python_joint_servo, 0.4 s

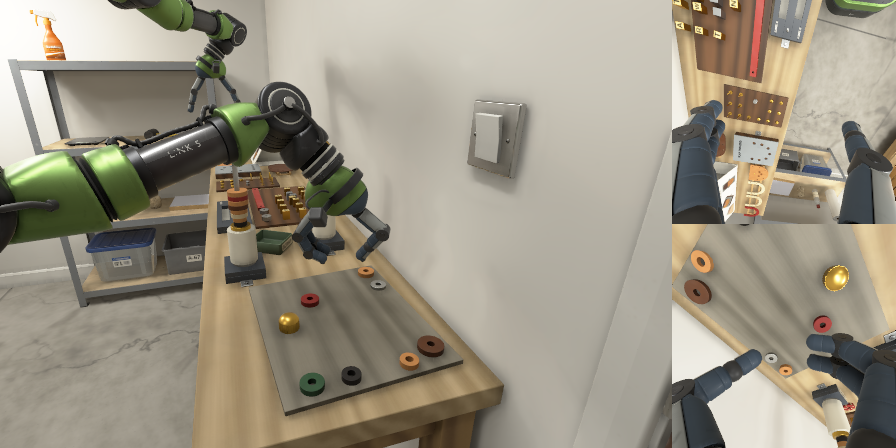R joints -16 12 92 -31 -73 -122, 608 -114 115, 13 8 -99, -79 61 -6, 44, tips 0 -31 129, 12 30 131, -12 30 131. L joints 43 76 11 -29 -115 -48, 533 707 298, 0 0 -100, -100 0 0, 126, tips 0 75 145, 12 -74 147, -12 -74 147. Torso joints 780. Base. Camera 385 -601 383, 37 86 -36, 92 -40 0
right.servo_j([-0.287, 0.214, 1.612, -0.535, -1.268, -2.137])
right.gripper.move(0.044)
right.move_thumb(0.000, -0.031, 0.129)
right.move_index(0.012, 0.030, 0.131)
right.move_middle(-0.012, 0.030, 0.131)
left.servo_j([0.750, 1.318, 0.183, -0.502, -2.001, -0.845])
left.gripper.move(0.126)
left.move_thumb(0.000, 0.075, 0.145)
left.move_index(0.012, -0.074, 0.147)
left.move_middle(-0.012, -0.074, 0.147)
torso.move(0.780)
base.move(0.000, 0.000, 0.000)

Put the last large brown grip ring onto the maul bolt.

right.servo_j([-0.124, 0.361, 1.295, -0.628, -1.182, -1.942])
right.move_middle(-0.012, 0.031, 0.131)
left.servo_j([0.750, 1.319, 0.182, -0.502, -2.001, -0.844])
